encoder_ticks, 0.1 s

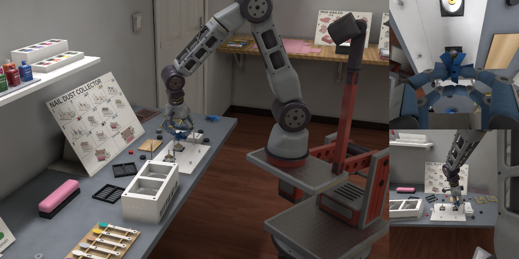R joints 33 17 121 -18 50 36, 635 -279 856, -22 -14 -97, 55 -84 0, 21, tips 18 -19 131, 18 19 131, -18 7 130, -18 -5 130. Torso joints 276. Base. Camera 1489 954 1530, -55 -73 -40, -80 60 0
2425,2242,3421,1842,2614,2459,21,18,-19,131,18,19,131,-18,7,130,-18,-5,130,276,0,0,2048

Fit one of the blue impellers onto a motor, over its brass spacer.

2431,2240,3423,1859,2607,2442,7,18,-14,128,18,11,127,-18,1,127,-18,1,126,276,0,0,2048
